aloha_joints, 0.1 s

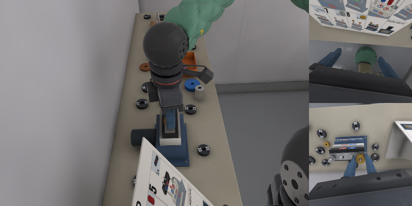R joints 121 31 -108 101 -65 84 46, 743 -50 157, 0 0 -100, -32 95 0, 27. L joints 120 60 -89 125 -62 103 -112, 553 264 233, 0 0 -100, 0 -100 0, 110. Torso joints 466. Camera 666 402 633, 18 -72 -67, -98 -17 -8
[2.092, 1.055, -1.552, 2.176, -1.088, 1.803, -1.960, 1.00, 2.107, 0.540, -1.878, 1.765, -1.133, 1.469, 0.808, 0.24, 0.466]

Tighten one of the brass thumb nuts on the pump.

[2.091, 1.055, -1.552, 2.177, -1.090, 1.802, -1.960, 1.00, 2.155, 0.526, -1.943, 1.766, -1.097, 1.426, 1.250, 0.00, 0.466]
